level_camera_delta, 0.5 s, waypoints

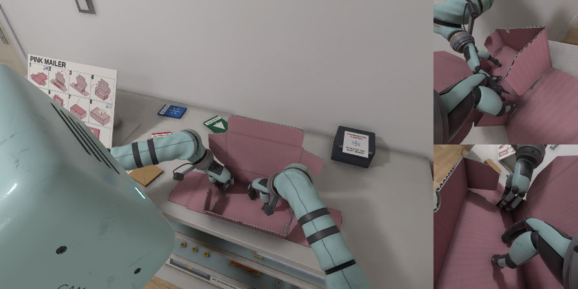R 108 677 498, 0 100 1, -55 -1 84, 36, tips 13 15 104, 18 64 105, 4 64 105. L 2 671 550, 8 98 20, -94 0 35, 0, tips 15 -32 104, 18 -42 106, 4 -41 104. Base. Camera 691, -2 67 75, 100 3 0

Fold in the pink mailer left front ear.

R510433496501485501511t500495500i500505500m500506500 L508515504478514511500t500487496i499511496m500501500 B500500500
